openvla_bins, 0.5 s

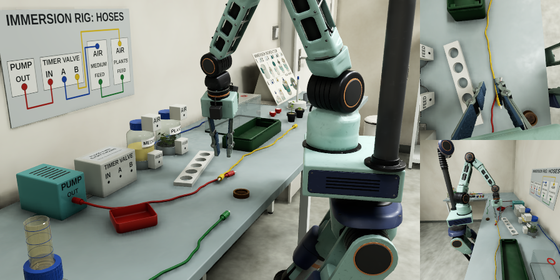R 40 28 1328, 8 86 50, 96 8 -28, 26. Base. Camera 495, -1 -96 -29

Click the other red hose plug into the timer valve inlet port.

143 131 145 124 143 134 49 128 128 128
